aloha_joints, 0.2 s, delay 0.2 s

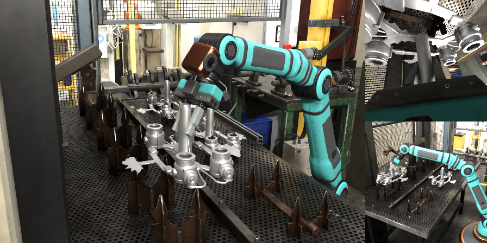R joints -68 22 55 4 66 -5, 392 865 1156, 17 58 -80, -96 29 0, 30. Camera 33 1710 1480, 37 -87 -31, -92 -40 1
[-1.191, 0.382, 0.966, 0.061, 1.149, -0.093, 0.27]

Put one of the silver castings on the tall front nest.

[-1.161, 0.457, 0.927, 0.082, 1.107, -0.128, 0.00]
